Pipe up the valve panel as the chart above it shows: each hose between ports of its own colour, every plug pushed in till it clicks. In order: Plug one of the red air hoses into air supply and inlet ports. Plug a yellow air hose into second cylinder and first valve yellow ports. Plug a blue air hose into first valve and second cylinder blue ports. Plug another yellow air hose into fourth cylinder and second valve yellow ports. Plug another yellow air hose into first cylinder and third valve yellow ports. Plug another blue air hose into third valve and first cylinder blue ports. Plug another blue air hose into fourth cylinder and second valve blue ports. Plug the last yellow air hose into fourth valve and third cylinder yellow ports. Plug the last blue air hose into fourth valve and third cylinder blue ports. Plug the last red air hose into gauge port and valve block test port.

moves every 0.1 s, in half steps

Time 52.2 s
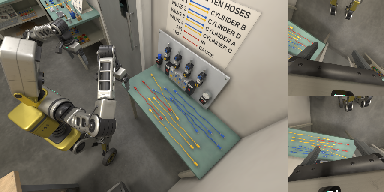C557 R461646363500600500413500549110e457620297 L395644411500600500413500549110e332617432

hold
R500494500 L500494500
R500482500e500482500 L500482500e500482500
R500466500e500466500 L500466500e500464500
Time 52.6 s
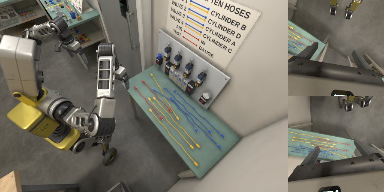C557 R461643363500600500413500549110e457619297 L395641411500600500413500549110e332615432

R500454500e498456501 L500454500e502456499
R500450500e497454502 L500450500e502456496
R500454500e498456501 L500454500e500458497
R500460500e500460500 L500462500e500460500
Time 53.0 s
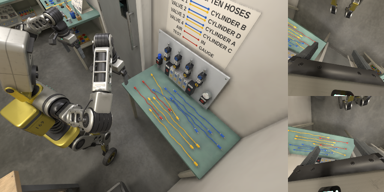C557 R461632363500600500413500549110e457609298 L395630411500600500413500549110e332605431

R500462500e500462500 L500462500e500462500
R500466500e502464499 L500464500e501464502
R500476500e505468497 L500474500e497466507
R500490500
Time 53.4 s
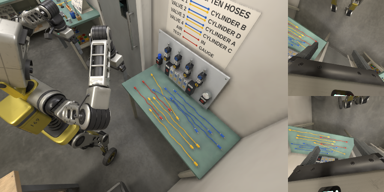C557 R461626363500600500413500549110e457601297 L395624411500600500413500549110e332597432

hold
hold
hold
hold
R470496537510508517460 L477508533486488498460e456502521
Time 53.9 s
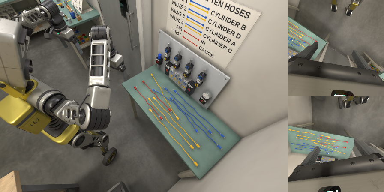C557 R461626363500600500413500549110e457601297 L395624411500600500413500549110e332597432

R440492570522516534460 L454518567469478495460e415508539
R429490583522518541460 L441526579464472494460e406526547
R433490578518518546469 L444528570464472494460e417544549
R443498568513518550500 L452532556465472493500e421552544
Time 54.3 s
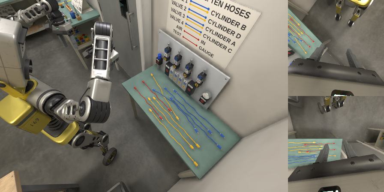C557 R447624379472595516425468558040e458598303 L384629426507597476406514530070e313602442

R452506564510518552500 L454534550467472492500
R462516557508518556500 L459534542469472490500
R474528546506518557500 L468534535469472490500
R488544535502518558500 L479532525469470488500
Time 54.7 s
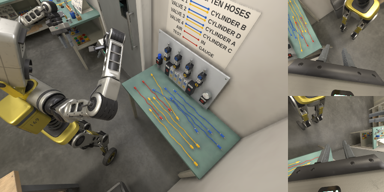C557 R438628391440575527452440564040e463603307 L375637436521587456403525504040e297614448

R499558526500518559500 L488530521471470487500
R506572515500518559500 L497526517470468485500
R508584504500520559500 L508524514471468484500
R507590493502524558500 L515520514472466485500
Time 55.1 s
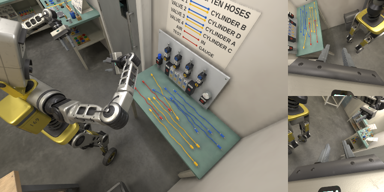C557 R439643395417543537493427568040e470620304 L374643440543572445410534474040e285625449

R504592485503526556500 L522518514472466485500
R499588481505530555500 L529518513473464483500
R493580480507534551500 L533520516473464483500
R488564484508538549500 L536522519475462486500
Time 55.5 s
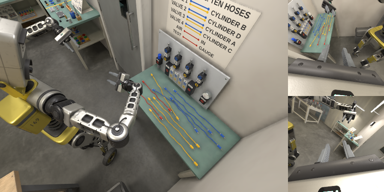C557 R439662391418505557539431561040e468643291 L380648443566553446425535444040e278633448

R489550488508540546500 L538524522473462487500
R494532499506542543500e434612439 L537528525475462489500
R498514511505542541500e424614449 L537534525476462490500
R506492523505542541500 L535542524474464491500
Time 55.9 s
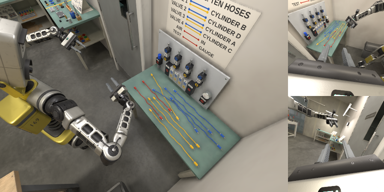C557 R437670391443477579576448539040e455666278 L389654448583538460448527419040e275639447

R516478533502540540500 L531548527475464493500
R523466543499534540500 L527554527477464495500
R529454548497528541500 L523560525478466496500
R531442554493522542500 L518564522479466498500
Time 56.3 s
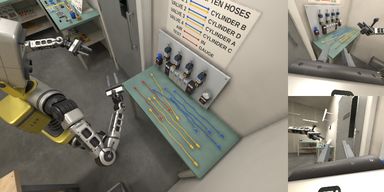C557 R442663400476464590596476516040e446681279 L395666454593528477473512404040e274646447

R530434555490514541500 L513566518482468498500
R526428553489508540500 L508568514482470498500
R520424552486504539500 L505568514483470500500
R514422547482500537500 L501566509483470500500
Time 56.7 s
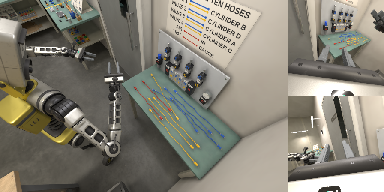C557 R447647412493468594599508510040e451686291 L397681457597525496497498400040e274652446

R509422540478498535500e563464563 L499560508483470500500
R503430532474498533500e562452559 L496552508486470500500
R502440523471502528500e557440553 L493546507487470499500e503520498
R507454513469508525500e547438545 L491536509487468499500e503522498
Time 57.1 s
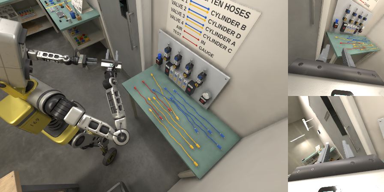C557 R448632420499485599594534506040e464676304 L396693459595525516520487403040e275656446

R511470505469512522500 L491526511487468499500e504514499
R516490501468518520500 L490516514487466499500
R520508498467524519500 L487508517489464498500
R520528498466528514500 L486498518490462500500
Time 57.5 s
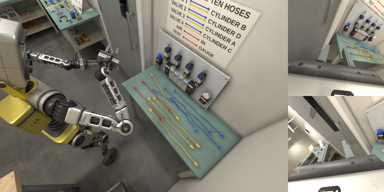C557 R451629420512510599587548484040e471666314 L394697462589527538544477413040e277659446

R519548499464528511500 L482492520490460503500
R517568503464528508500 L477488519489460505500
R511586505463528504500 L473486514489460508500
R496600505463526497500 L466480507489460513500
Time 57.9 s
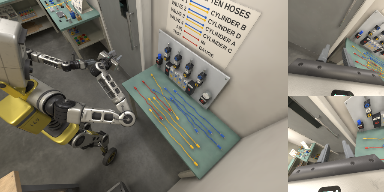C557 R454644420531537587577544454040e472665325 L389694465573534560568473432040e281658448

R482610506463522492500 L457480501490460517500
R465618503462516488500 L449480490489462523500
R451622500464510484500e471544563 L439478480491464529500
R434620493466504480500e464550560 L429474470494468536500e534466513
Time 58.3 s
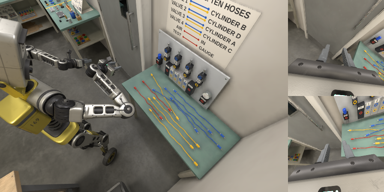C557 R447669421546556569573521435040e468672338 L378690463546549574588482457040e286654450

R426608486470500479500e461546555 L427476466495472538500e534458513
R451564490481498487500 L452484478496484525500
R483522497
L498498501501498502500
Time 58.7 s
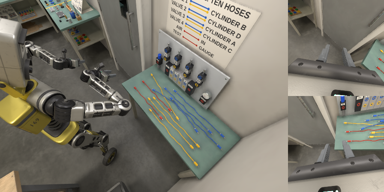C557 R437684419552560561574504433040e462678346 L367686458527558577595498469040e290648452

hold
hold
hold
B500500498
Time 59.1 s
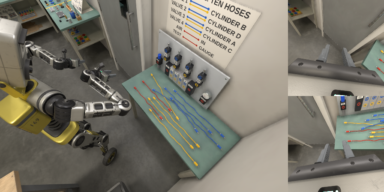C557 R437684419551560561574504433040e462678346 L367686458526558577595498469040e291648452

B500500492
B500500484
B500500475
R502500499 L503500500 B500500467
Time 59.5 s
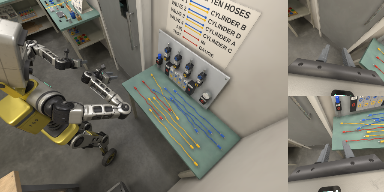C557 R441684414555560558570504429040e462678341 L374686457531558576593498464040e296648454

B500500459
L502500499 B500500452
R500500497 B500500445
B500500439
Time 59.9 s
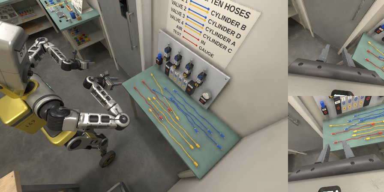C557 R452684398563560549558504419040e461678323 L392686451542558570586498450040e313648460

L502500499 B500500434
B500500429
B500500426
B500500423
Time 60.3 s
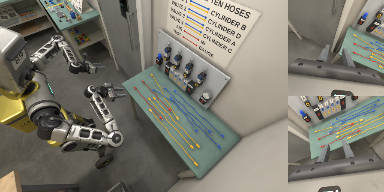C557 R462684373572560534539504408040e455678299 L416686438557558559573498432040e340648465

B500500421
B500500419
B500500419
B500500420
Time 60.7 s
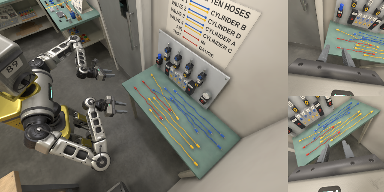C557 R466684344578560515515504401040e441678274 L438686418569558543554498416040e371648463

B500500422
B500500424
B500500428
B500500432
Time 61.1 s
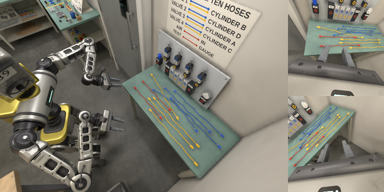C557 R464684316580560496492504400040e423678253 L453686395577558526533498406040e399648454

B500500437
B500500443
B500500450
B500500457
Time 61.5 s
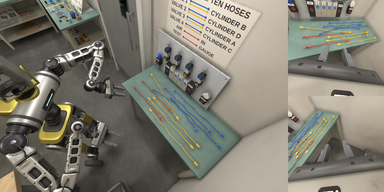C557 R458684297578560483475504403040e406678241 L461686376581558513517498401040e418648442

L498500501 B500500464
R501500502 B500500472
B500500480
B500500489
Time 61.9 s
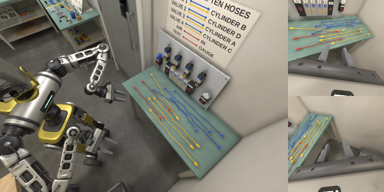C557 R454684288576560477468504405040e397678236 L463686367582558506509498400040e427648436

R501500502 L500500503 B501500497
B507500500
B517500501
L504502499 B528500501
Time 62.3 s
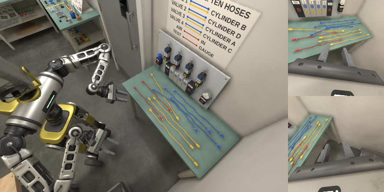C557 R459684288576560477468504405040e400678236 L468686367582557506509498400040e431648435

R504502499500500500500 B538500501
B546500501
B552500501
B558500501
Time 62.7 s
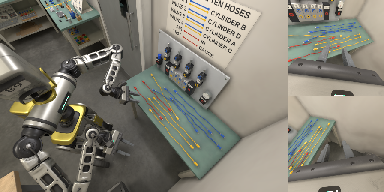C557 R480684286577560477468504405040e420678234 L489686365582557506509498400040e450648433

B562500501
B565500501
B567500502
B567500502
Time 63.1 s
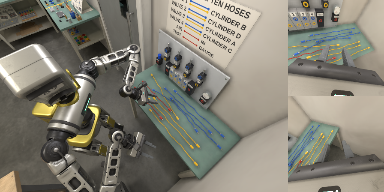C557 R510684283577560477469504405040e449678231 L518686362582558507510498400040e478648430

B564500502
B561500501
B556500501
B550500501
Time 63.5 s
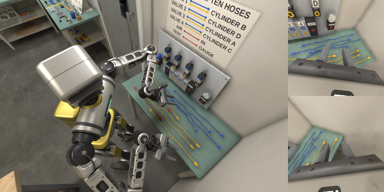C557 R537684281577560478469504405040e477678228 L544686360581558507510498401040e505648428

B542500501
B534500501
B525500501
B515500500
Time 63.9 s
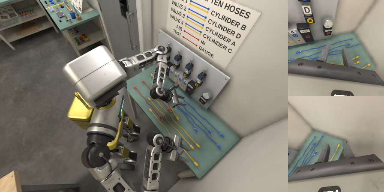C557 R551685280577560478469504405040e493678227 L558686359581558507510498401040e520648427

B506500501
L497498500500500500500 B500500509
B499500523
R500500503 L500500503 B500500538
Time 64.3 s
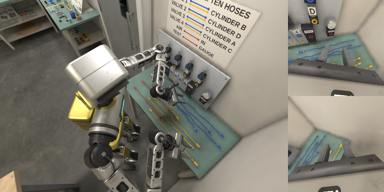C557 R553684285578560482474504404040e497678228 L557686364581558511515498401040e518648429

B501500551
B501500560
L498500501 B500500566
R501500502 B500500570
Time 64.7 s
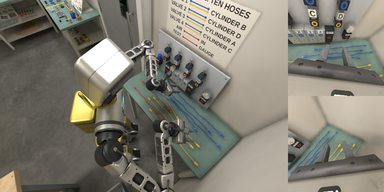C557 R560684307580560496492504400040e515678240 L548686386577558526533498406040e499648441

B500500570
B500500565
B500500557
B500500547
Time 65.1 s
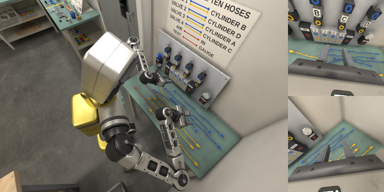C557 R562684330579560512512504401040e531678256 L535686405571558540551498414040e476648450

R499500498 B500500535
B500500520
R500500497 L502500499
hold
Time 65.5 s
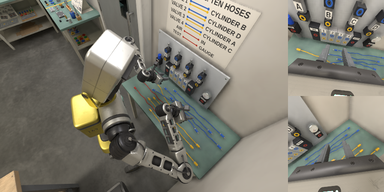C557 R562684336578560516517504401040e536678263 L532686410569558544555498417040e467648452

R500500497 L502500499
hold
hold
R489516513498504501500 L486514515500484500500
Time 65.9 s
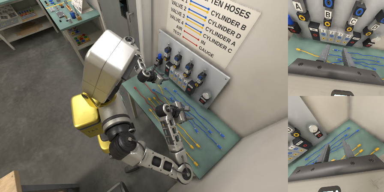C557 R562685336578560515516504401040e536678262 L532686410568558545556498418040e468648452

R479532522500508503500 L474530529500468500500
R475536527500510503500 L467538533500462503500
R475536530498510504500e517488544 L467536533500462503500
R475536530498510504500e546434543 L467534533500462500500e509518491
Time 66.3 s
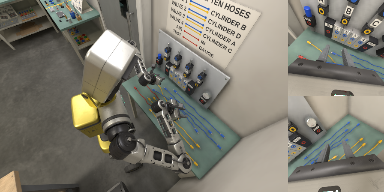C557 R556693342578562509509504400040e537680271 L524694417552559562577499437040e470654450

R477536526500512503500e549418548 L468536530500464500490e519488492
R477538526499512506500e534434554 L468538530500464503500e526464491
R475538527499510506500e520454559 L467534533500462503500e525462490
R475536527499510506500e510470559 L464534533498462501500e519474492
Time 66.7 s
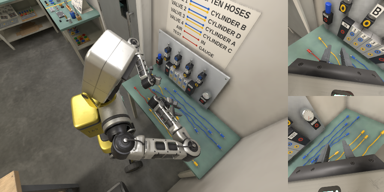C557 R551701348577564502500503400040e545666283 L517702424532559574592499461030e474649448

R475536527498510504500e503482559 L463536531498462501500e513488493
R474536529500510503500e496492557 L465536530498462501500e509498496
R474538529501510504500e492500555 L465536530498462501500e502506499
R474538529501510504500e489506550 L465536530498462501500e498508501
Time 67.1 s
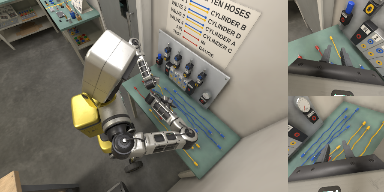C557 R545709354575566495492502400040e545664296 L509711431509560580599499489030e476648447

R475538527499510506500e485514548 L465534530498464501500e497500500
R475538527499510506500e481516546 L465534527498464501500e504492499
R474538529501510504500e482512547 L465534527498462501500e500498497
R475538530500510503500e482502550 L464534526498462501500
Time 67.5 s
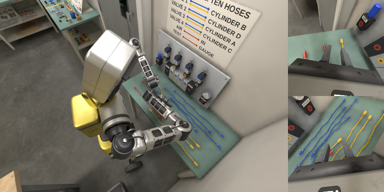C557 R540718361572568489484502401040e541666307 L501718438486560578598500518030e476648447

R475536530500510503500e479502550 L463534524497464500500
R475536530501510504500e476502549 L466534522499464498500
R475538530499510506500e475502547 L466536522500462500500
R478534531501510504500e475500545 L468538520498466501500
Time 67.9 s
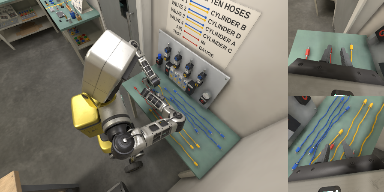C557 R534726367569570483476500403040e535667318 L494726442464561571589500545030e473653449

R480530527501508504500 L471538518498470501500
R485522520500506503500 L479536512500476500500
R488516514 L486534508500484500500
R493510507501502502500 L493526505499492498500
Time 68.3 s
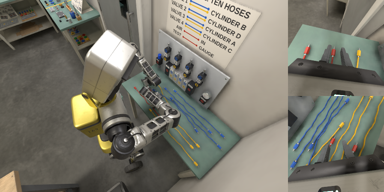C557 R531731371567571480472500404040e531669324 L489734445453561564581500559030e471658449

R498504504 L497518502499496498500
L500510500
hold
L500500500
hold
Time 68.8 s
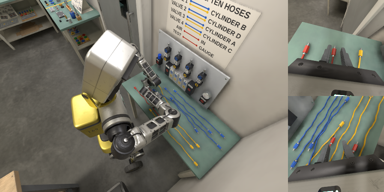C557 R531731372567572480472500404040e530669324 L489736445453562563580500560030e471659448

hold
hold
L496516501500500500495
L494530502
L495532503
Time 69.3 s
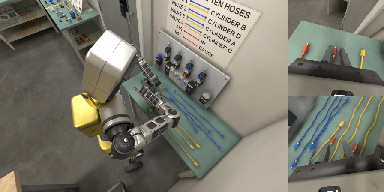C557 R531731372567572480472500404040e530669324 L488739445453562563580500560025e471661448

L497526502
L499518498
L500512497
hold
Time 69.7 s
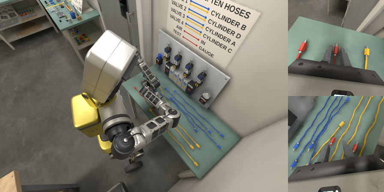C557 R531731372567572480472500404040e530669324 L488743445453562563580500560025e471663447

hold
hold
L501500502500500500475
hold
L500500500
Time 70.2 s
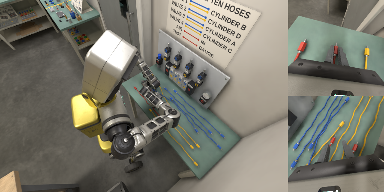C557 R531731372567572480472500404040e530669324 L488744446453562563580500560015e471664447

hold
hold
hold
R503504510 L491482511
R506510523499500498503 L481468526
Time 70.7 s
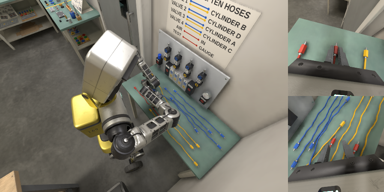C557 R532732373567571480471500404040e530669325 L487741447453562563580500559015e470662448

R510516537 L474474536
R514520547 L471488538e471478521
R512516541 L474496533
R508512529 L485498523
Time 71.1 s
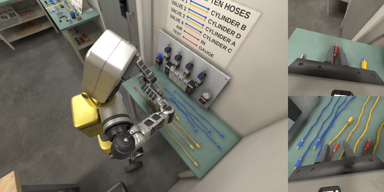C557 R534735382568571479471500404043e524670331 L481738455453562563580500560015e463658453

R505506514 L493500510
hold
R500500500
hold
hold
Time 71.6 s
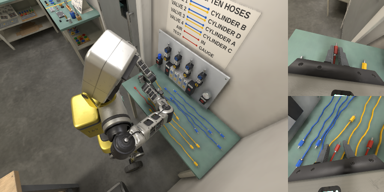C557 R534736383568571480472500404043e523671332 L481738456453562563580500559015e462657453

R500518500500500500493
R500534503
R500532503500498500500
R500520503501498502496 L498500501
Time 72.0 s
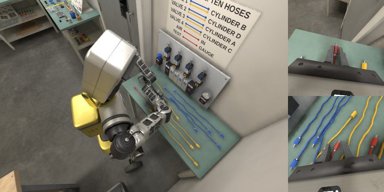C557 R534742383568571480472500404032e521674332 L481738456453562563580500560015e462657453

R502510503
R502506506 L500500500
R501508504
R500510500
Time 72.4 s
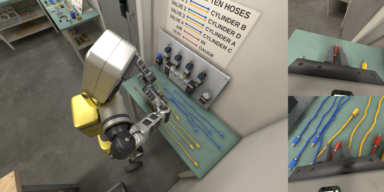C557 R535743384567571480472500404032e520674333 L481738456453562563580500560015e462657453

R500506500
hold
hold
R500500500500500500468
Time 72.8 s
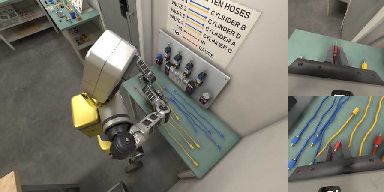C557 R535744384567571480472500404027e519675333 L481738456453562563580500560015e462657453

hold
hold
hold
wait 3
R500500500500500500500
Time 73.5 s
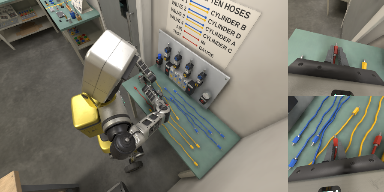C557 R534743385567572481472500404013e519675333 L481738455453562563580500559015e462657453

hold
hold
hold
R500500500500500500500
hold
